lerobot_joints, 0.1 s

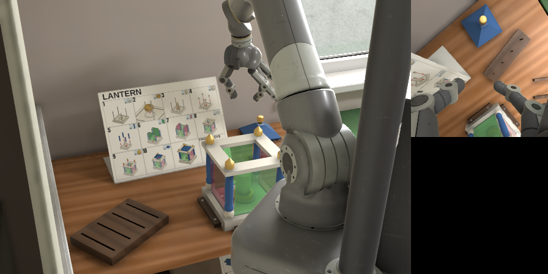R joints 41 39 -13 79 -16 63 103, 475 -541 226, 1 -20 -98, -99 -16 3, 51, tips 0 -39 176, 30 125 157, 0 36 178, -30 122 160. Torso joints 776. Base. Camera -166 780 793, 46 -77 -44, -86 -51 -1
{"j1.pos": 41.4, "j2.pos": 38.5, "j3.pos": -12.5, "j4.pos": 79.3, "j5.pos": -16.1, "j6.pos": 62.5, "j7.pos": 102.5, "grip.pos": 34, "thumb_x.pos": 0.0, "thumb_y.pos": -38.7, "thumb_z.pos": 176.2, "index_x.pos": 30.3, "index_y.pos": 124.7, "index_z.pos": 157.0, "middle_x.pos": 0.0, "middle_y.pos": 36.1, "middle_z.pos": 177.9, "ring_x.pos": -30.3, "ring_y.pos": 121.8, "ring_z.pos": 159.5, "t1.pos": 776.2, "forward.pos": 0.0, "left.pos": 0.0, "turn_left.pos": 0.0}

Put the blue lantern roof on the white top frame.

{"j1.pos": 43.8, "j2.pos": 44.5, "j3.pos": -12.8, "j4.pos": 72.1, "j5.pos": -15.2, "j6.pos": 60.8, "j7.pos": 100.4, "grip.pos": 34, "thumb_x.pos": 0.0, "thumb_y.pos": -38.6, "thumb_z.pos": 176.2, "index_x.pos": 30.3, "index_y.pos": 124.6, "index_z.pos": 157.0, "middle_x.pos": 0.0, "middle_y.pos": 36.7, "middle_z.pos": 178.0, "ring_x.pos": -30.3, "ring_y.pos": 125.9, "ring_z.pos": 155.6, "t1.pos": 776.1, "forward.pos": 0.0, "left.pos": 0.0, "turn_left.pos": 0.0}
